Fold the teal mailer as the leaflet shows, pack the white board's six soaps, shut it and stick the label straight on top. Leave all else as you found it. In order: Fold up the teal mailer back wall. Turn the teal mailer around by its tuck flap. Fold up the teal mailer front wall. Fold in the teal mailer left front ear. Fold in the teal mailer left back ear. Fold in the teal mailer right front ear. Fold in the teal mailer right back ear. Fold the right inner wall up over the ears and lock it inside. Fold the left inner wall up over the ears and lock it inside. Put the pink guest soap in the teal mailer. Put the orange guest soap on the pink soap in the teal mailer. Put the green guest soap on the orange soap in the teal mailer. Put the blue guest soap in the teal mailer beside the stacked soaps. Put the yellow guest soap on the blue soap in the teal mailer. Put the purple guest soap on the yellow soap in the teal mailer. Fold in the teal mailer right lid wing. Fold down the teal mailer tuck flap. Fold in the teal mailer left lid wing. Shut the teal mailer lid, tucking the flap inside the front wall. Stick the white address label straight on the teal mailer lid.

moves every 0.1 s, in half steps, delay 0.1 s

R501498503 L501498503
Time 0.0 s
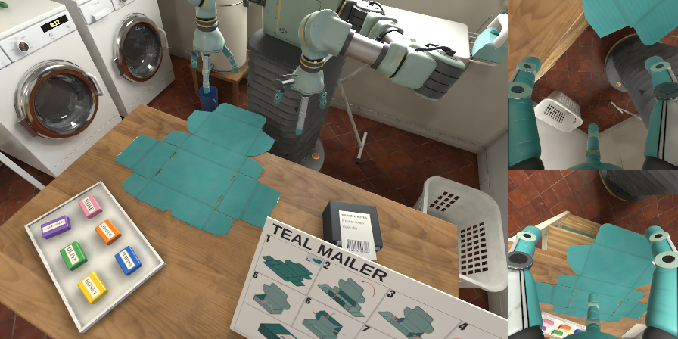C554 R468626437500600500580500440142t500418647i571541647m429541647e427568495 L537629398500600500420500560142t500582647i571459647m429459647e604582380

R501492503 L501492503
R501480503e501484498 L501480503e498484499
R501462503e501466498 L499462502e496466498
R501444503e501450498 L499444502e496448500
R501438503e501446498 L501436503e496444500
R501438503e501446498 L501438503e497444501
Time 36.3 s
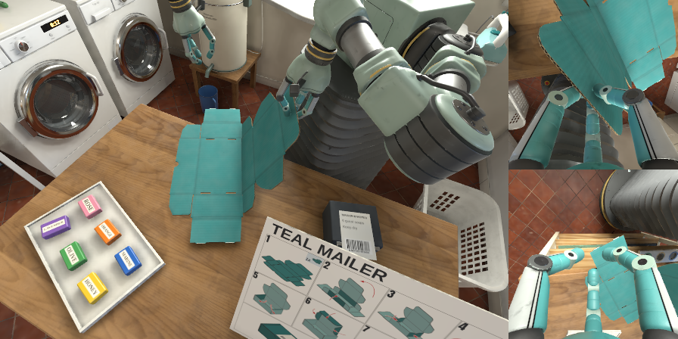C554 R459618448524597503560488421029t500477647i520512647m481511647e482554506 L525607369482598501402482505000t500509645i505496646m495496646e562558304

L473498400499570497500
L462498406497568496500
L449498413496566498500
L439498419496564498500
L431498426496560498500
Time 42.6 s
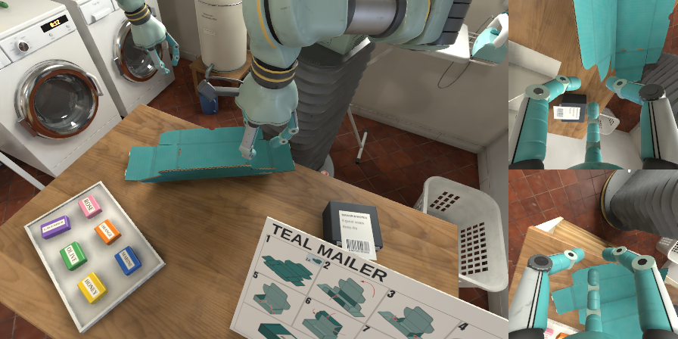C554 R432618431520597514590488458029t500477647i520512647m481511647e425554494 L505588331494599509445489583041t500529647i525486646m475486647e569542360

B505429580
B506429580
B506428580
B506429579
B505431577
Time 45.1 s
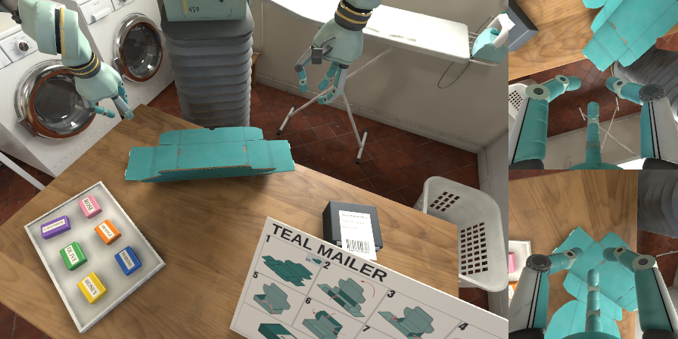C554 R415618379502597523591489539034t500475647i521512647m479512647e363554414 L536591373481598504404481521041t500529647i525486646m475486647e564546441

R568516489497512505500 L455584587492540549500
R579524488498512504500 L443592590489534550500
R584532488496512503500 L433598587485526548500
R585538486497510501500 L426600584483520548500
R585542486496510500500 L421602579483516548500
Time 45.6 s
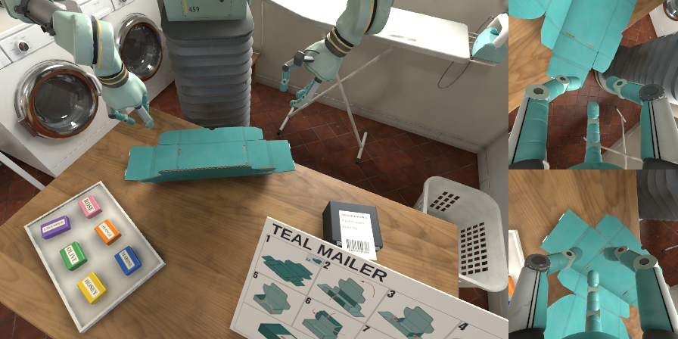C554 R431623376500598522595493531034t500475647i522513647m478513647e377558407 L524611391450586506425453547041t500529647i525486646m475486647e584570454

R583548485496510500500 L418604576484512546500
R580550486496510500500 L417606571483506545500
R577554484496510498500 L415608565480500546500
R570560485496510498500 L413610560478494545500
R562566486497510496500 L412612553477488547500
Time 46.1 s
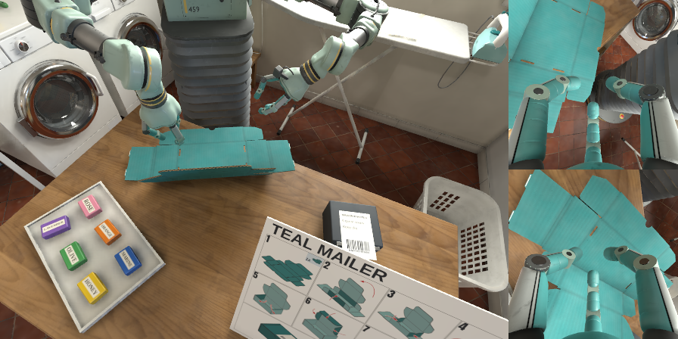C554 R449634371502598520597494524034t500475647i522513647m478513647e393567402 L506634407424565500448439559041t500529647i525486646m475486647e590595468

R551566487497510496500 L414608538476480544500
R542562487497510496500 L422600522477474542500
R528558489495510496500 L438580503480472532500
R520552492495510496500 L456560490483474525500
R509536495 L475532488
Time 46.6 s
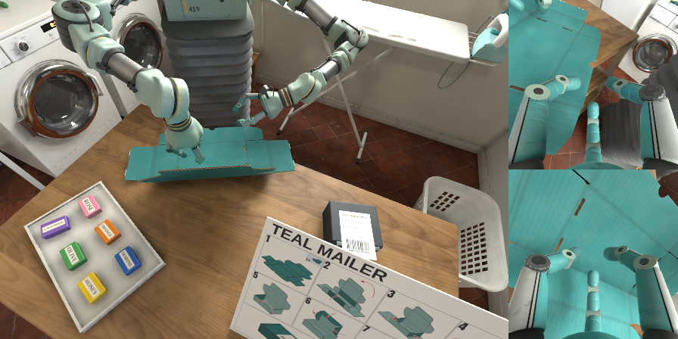C554 R459647368505598518598492517034t500475647i522513647m478513647e402576401 L490653413410539481458434562041t500529647i525486646m475486647e587616478

L487514494495490506500
L496502498499496502500e497502496
hold
hold
hold
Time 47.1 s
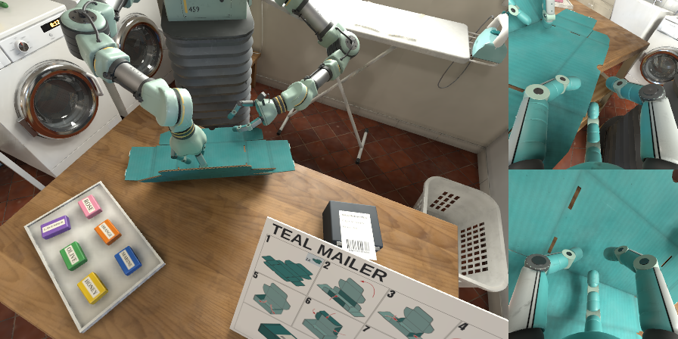C554 R461652367506598516599491515034t500475647i522513647m478513647e403579401 L487657411410532472457434562041t500529647i525486646m475486647e585622480

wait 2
R495498502 L497496501
R493496501 L496496500
hold
L495496502
R496498503
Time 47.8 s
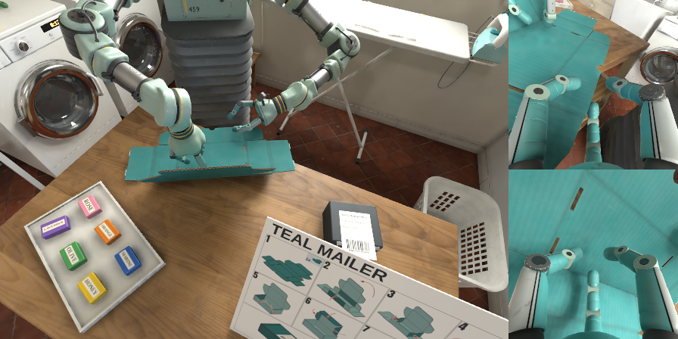C554 R460652367506598516599491515034t500475647i522513647m478513647e402579401 L487657410410532472457434562041t500529647i525486646m475486647e584622480

hold
hold
R500510509500498500500
R502524514500496500500
R500536513
R500536509
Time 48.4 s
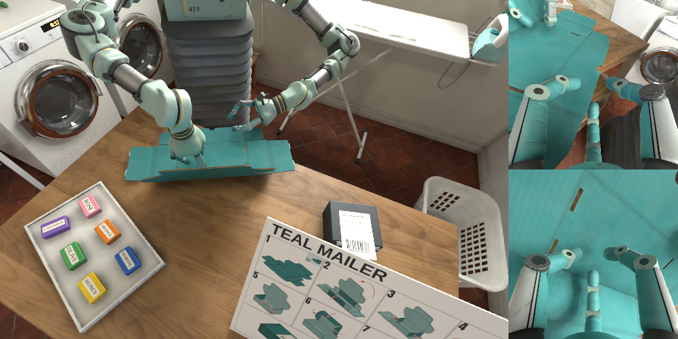C554 R460655368506598517598491516034t500475647i522513647m478513647e402581401 L487657411410532472457434562041t500529647i525486646m475486647e584622480

R498524504 L497496496500498500500
L497496488500496500500
L498496477
Rt500499501 L500494473
R498520504 L500486478503500499500
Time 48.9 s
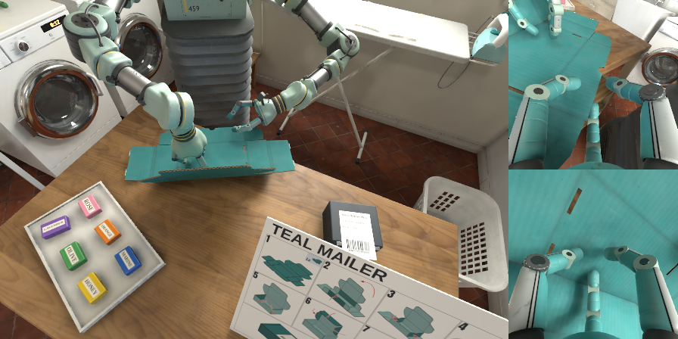C554 R460656368506599516598492516034t500475646i522513647m478513646e403582401 L487657408410532470456434561041t500529647i525486646m475486647e583623478

Rt500499502m499500502 L500480487507498499500
L499474493511498501500
L500470496513498502500
Rt500498502 L499464493511500501500m503502499
L498460490507500499500
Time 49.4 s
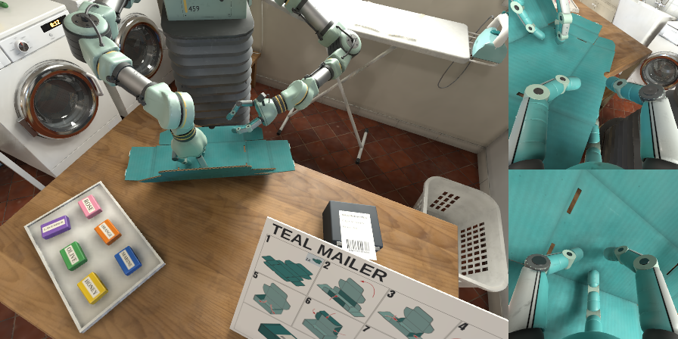C554 R460656368505599516598492516034t500475646i522513647m479513646e403582401 L487653406410534471456430556044t500529647i525486646m471483648e584618475

Rm498500502 L498456486m507505498
L501454480501498498500
L502454472m510508497
L502458468m511509496
L501464461m513509496
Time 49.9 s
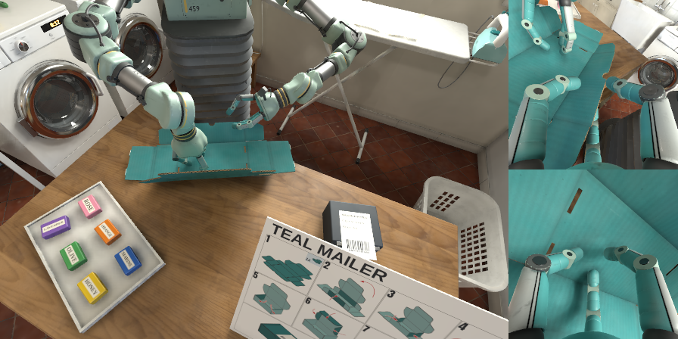C554 R460656368505599515598492516034t500475647i522513647m478512647e403582401 L488644402411535472455429554046t500529647i525486646m469482648e585613471

Rt500497501m498501501 L501470456502498501500m514509495
L503478453m514509495
Rm498501501 L504486451m513507496
L505494449501496498500
L503500448
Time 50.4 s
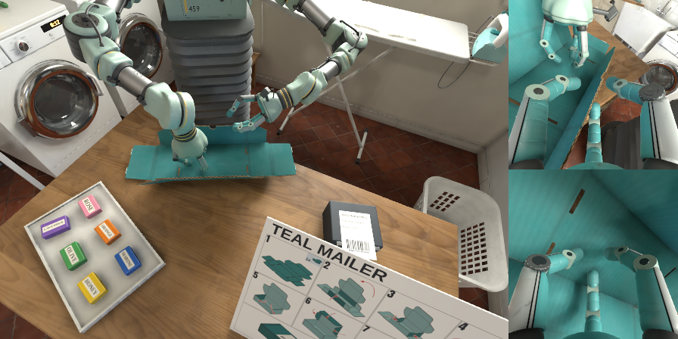C554 R461656368506599515598492516034t500476646i522513647m478512646e403582401 L488639392411535471455428553040t500529647i525486646m476489646e582612465

L504508451501496498500m509502497
Rt500496502m499502502 L504516455501496498500m508500498
L503520462502496496500m506498499
L503520470m504496500
Rt500495502 L503516481m502494500
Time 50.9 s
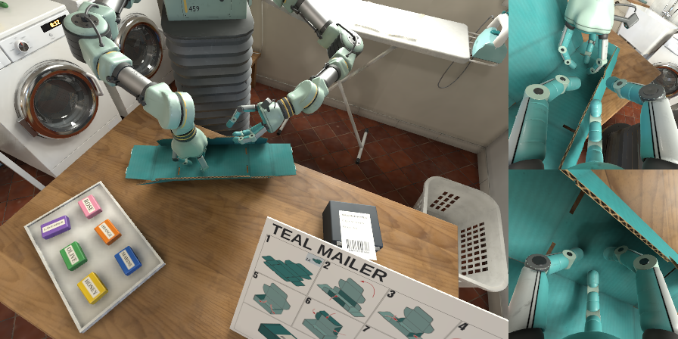C554 R461656368506599515598492516034t500476646i522513647m478512646e403582401 L489641383412537470452428551036t500529647i525486646m480493644e578613459

L501508494m501493501
Ri503500500 L497496510m499491502
Ri504501500 L497486525497500501500m498490503
Rt500494502 L495482542497502501500m498489503
L494484553497504501500m497489502
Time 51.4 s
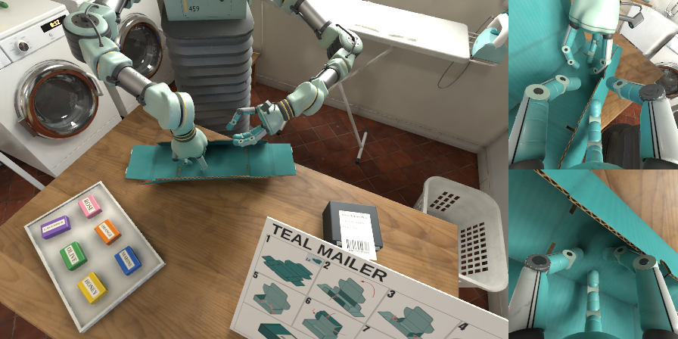C554 R461656368506599515598491516034t500476646i522513646m478512646e403582401 L489640384412536469452429551037t500529647i525486646m480490645e580612461

Ri500500501 L494492557499504502500m497490501
Rt500494503i499500500 L493498555499504502500m497493501
Rm499503502 L492506549e516500526
L491508545497504501500m499497501e512500521
L491506542m500498500
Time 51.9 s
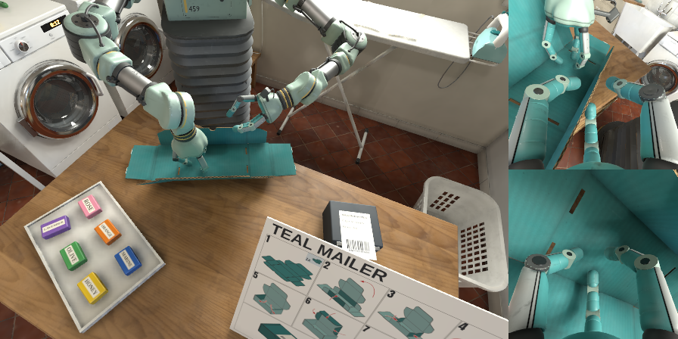C554 R461656368506599515598492516034t500476646i522513647m478512647e403582401 L488640395411535471454429553043t500529647i525486646m476480647e584611468

R495522506t500493502m499503502 L493496541t500496500i497502500m498503500
L493480541t500488500i490505500m499505499
L492466539t500488500i490505500m499505499
L494470526t500488500i490506500m500503500
Rt500493503m499504502 Lt500498499i497502499m503504499
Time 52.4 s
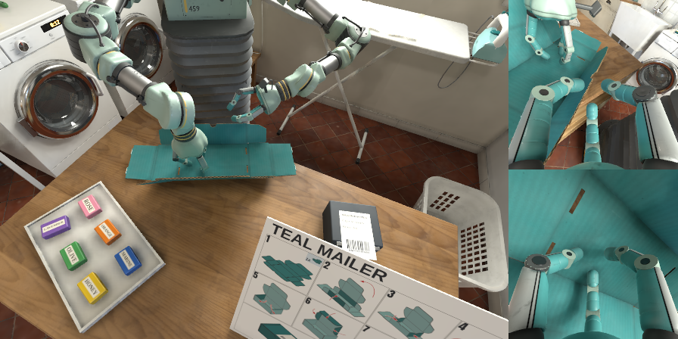C554 R461656368506599515598491516034t500475646i522513646m478512647e403582401 L487637404411535471455429554028t500517647i517490647m475484646e588608472

Lt500491495i488507493m516510494
Lt500497500i496502500m505503500
Rm499504502 Li499501502m508504502
Rt500492503 Li502499504m505503503
Li501500500
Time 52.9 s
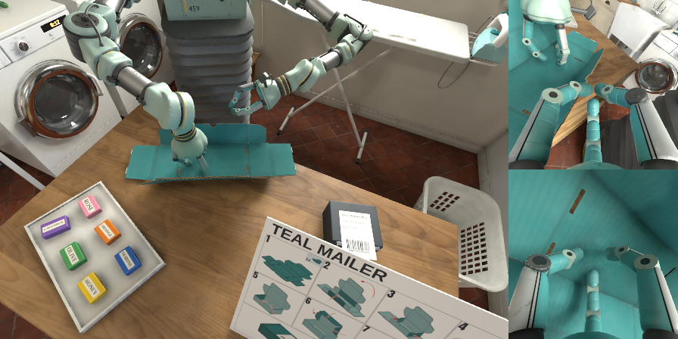C554 R461656368506599515598492516034t500475647i522513646m478512647e403582401 L487636405411535472455429554012t500511646i510494646m484490647e588608472

Lt500489495i486508492m511507493
Rm499505501 L496500498t500499500i499500500m503502500
Rt500491502 Lt500497498i495502498m506503497
Lt500501500i500501500m501501500
Rm499505502 L498498499t500502501i503499501m499499501
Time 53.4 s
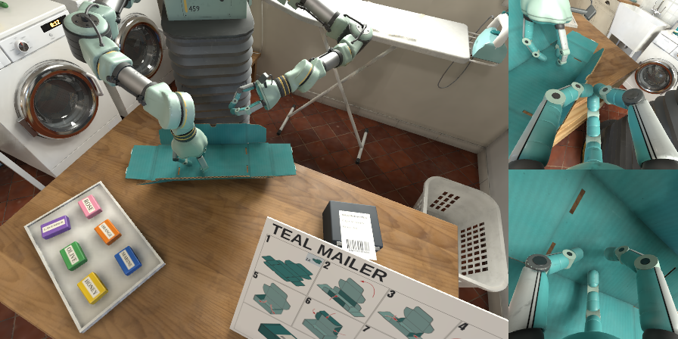C554 R461656368506599515598492516034t500476646i522513646m478512646e403582401 L487636405410535472455429554002t500509645i507496645m491495645e588608472

hold
Rt500491503
L519502511509490500500i501499501
L553510533527474500500
L589530541541460502500
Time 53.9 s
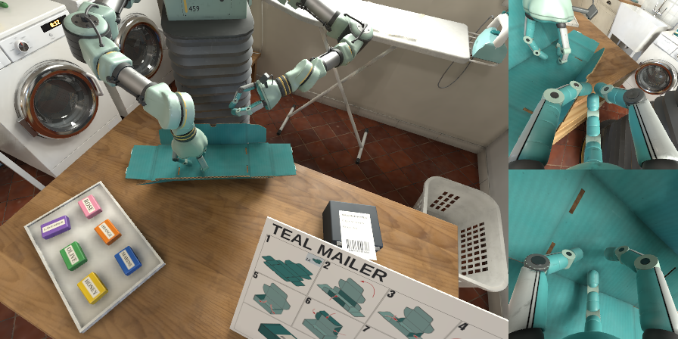C554 R461656368506599515598491516034t500475646i522513646m478512646e403582401 L489636406411536470454427551005t500510646i509495646m491495646e589608472

L605556531546454502500
L596576504543452503500
Rm499506502 L573582473538452503500
L551576456533452505500
Rm499507503 L532548449525466503500e493494468
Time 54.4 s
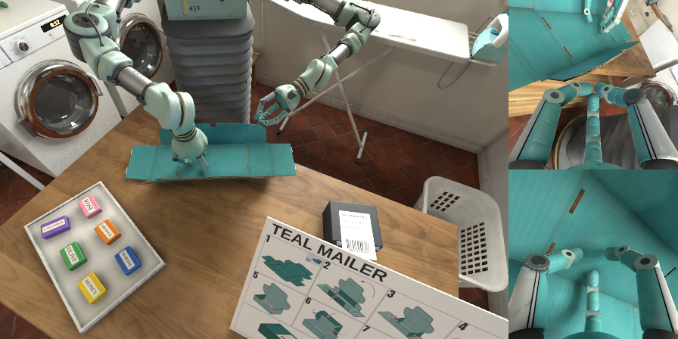C554 R461656368506599515598491516034t500475646i522513646m478512646e403582401 L510652406426547452445416503006t500510646i509494647m491494646e596602486

Rt500491504 L517518452517480502500
L509494444517492502500
L505486436524494505500
Rt500491503 L498484432530494508500
L485482435532494507500t500501500
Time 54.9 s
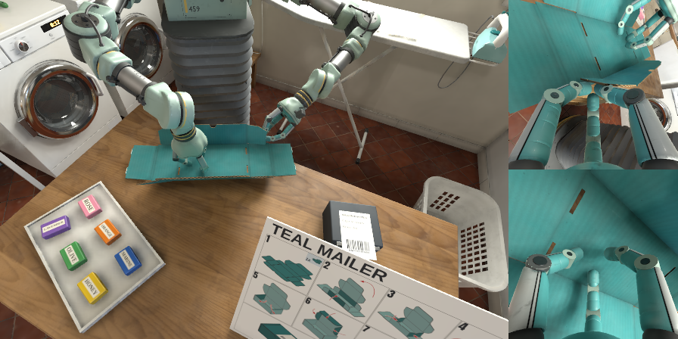C554 R461656368506599515598491516034t500475647i522513646m478512647e403582401 L513654393429553454449416483005t500510646i509494647m491494646e593601476

L472480444535496506500
L459476451536498504500
L449476464536500504500t500502501
L441478475536500504500
Rt500491502m498507502 L438486490538502503500
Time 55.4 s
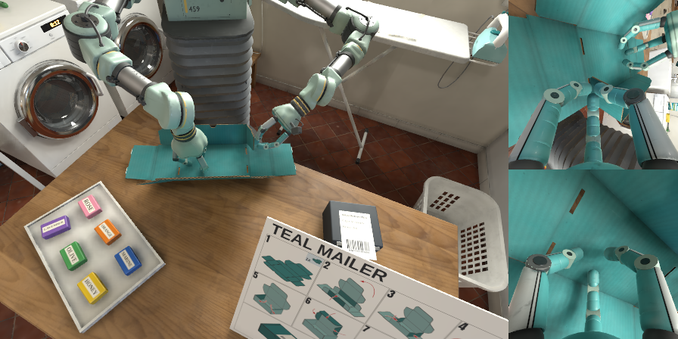C554 R461656368506599515598491516034t500475647i522513646m478512647e403582401 L504649384427561468452422460005t500510646i509494647m491494646e585597460

L436492500538502503500
L438500508539504501500t500502501
Rm498508502 L446506516539504501500
L463506513529502501500t500499500m499501501
L483502507513500500500
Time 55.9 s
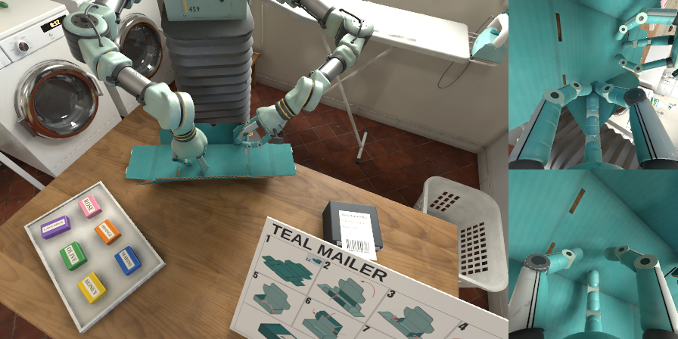C554 R461656368506599515598491516034t500475646i522513646m478512646e403582401 L493650386426566487452434442006t500512647i509494647m492494646e578595450

L511496496489498499500
L532492489471498499500
L553494488461496499500
L562498492457496497500
L567506504458498495500
